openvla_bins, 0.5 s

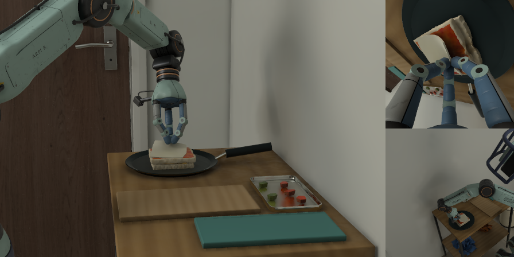R -55 25 1569, 6 97 -25, 80 10 59, 1, tips 0 -7 148, 9 6 150, -7 2 148. Base. Camera 457, 0 -97 -24

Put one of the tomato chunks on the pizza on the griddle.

128 128 128 128 128 128 54 128 114 128 141 135 129 116 135 129 128 128 128
